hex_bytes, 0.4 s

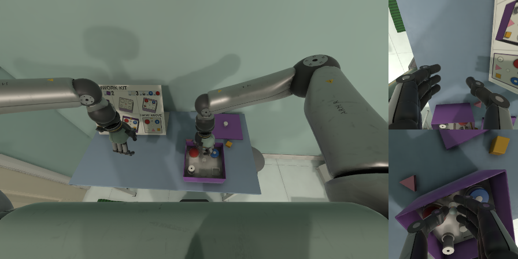R 52 637 305, 4 100 -2, 93 -5 -37, 14, tips 0 -17 145, 23 9 146, 0 15 147, -23 12 146. L -299 564 291, 1 100 0, 21 0 98, 49, tips 0 34 145, 23 -33 146, 0 -33 147, -23 -33 147. Base. Head 0 56. Camera 1501, 0 83 56, 100 0 0

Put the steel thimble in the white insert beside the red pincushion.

7FA7F8882800800800FFF8008008008008008008008008008008008008008008008008008009AB800800800800800800800800800800800800800800800800800
